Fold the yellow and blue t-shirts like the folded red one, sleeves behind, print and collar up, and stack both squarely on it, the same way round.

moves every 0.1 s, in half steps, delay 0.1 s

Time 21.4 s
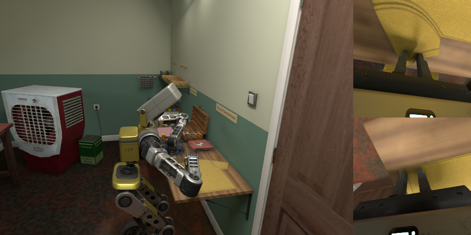C518 R526707520500600500480500598024e518645449 L496707577500600499521499402023e515635645

R498502504
R500502504500500500493 L499504502500500500495
R500502504
R501502503500500500497 L499506502500500500496
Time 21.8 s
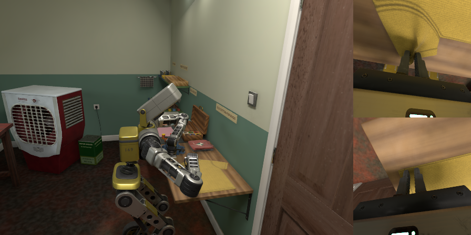C518 R525707521500600500480500598012e519646449 L496707577500600499521499402014e515635645

R499504502
R498502504500500500497 L499504502502500501497
R500502504
R501504503
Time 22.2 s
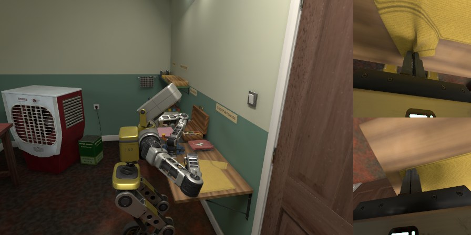C518 R525707522500600500480500598000e520646450 L496707577500600500521500402005e515635645

R499504502
L500506500
R499504502
hold
L499504502
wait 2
R500496500
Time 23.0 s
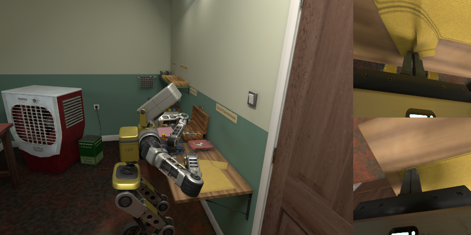C518 R525708522500600500480500598000e520646450 L496707577500600500521500402004e515635645

R499492502500500500525
R498492504
R497496505500500500540
R498498504500500500525
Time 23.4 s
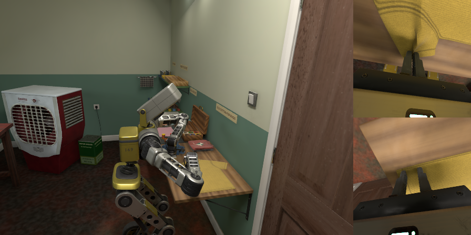C518 R525706522500600500480500598040e520646450 L496707577500600500521500402004e515635645

R498500504
R498502504
R499504502
hold
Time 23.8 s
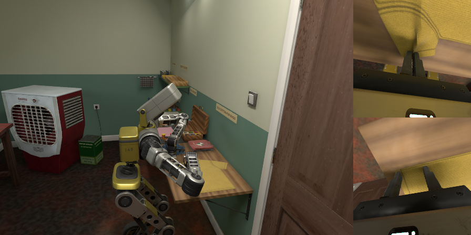C518 R524706523500600500480500598050e521646451 L496707577500600500521500402004e515635645

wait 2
R500502500
R500504500
R500506500
R500508500
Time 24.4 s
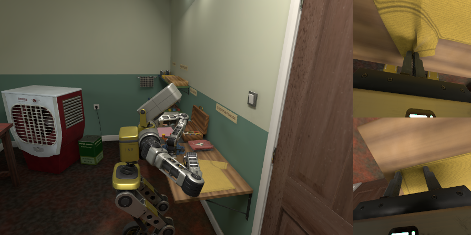C518 R524707523500600500480500598050e521647451 L496707577500600500521500402004e515635645

R500508500
hold
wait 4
R500506500500500500492
hold
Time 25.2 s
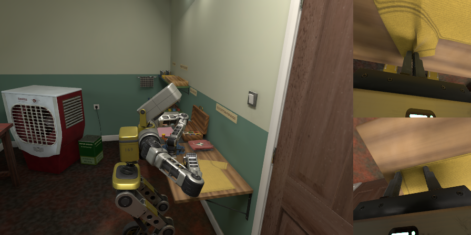C518 R524708523501600500480500598050e521647451 L496707577500600500521500402004e515635645

hold
hold
R498506499499500502496
hold
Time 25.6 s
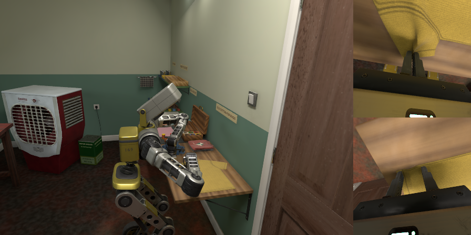C518 R525708523501600500480500598039e521647451 L496707577500600500521500402004e515635645

hold
hold
R499508497501500503494
hold
R498506499500500500500
